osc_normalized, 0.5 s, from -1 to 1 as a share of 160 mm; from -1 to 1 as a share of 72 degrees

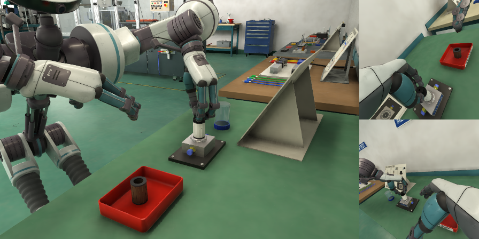R 505 -42 202, -31 65 -69, 90 43 0, 119, tips 22 -14 152, 30 130 154, 6 130 154. L 566 219 126, -1 0 -100, -95 31 1, 17, tips 20 -40 153, 34 -77 154, 8 -76 154. Camera 1020 -345 393, -64 68 -37, 73 68 -2

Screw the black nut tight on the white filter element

[0.000, 0.000, 0.000, 0.000, 0.000, 0.000, -1.00, 0.000, 0.000, 0.000, 0.000, 0.000, 0.000, 0.000, 0.000, 0.000, 0.004, 0.002, 0.002, 0.001, -0.007, -0.522, 0.97, 0.008, -0.003, -0.004, 0.000, 0.000, 0.000, 0.000, 0.000, 0.000]
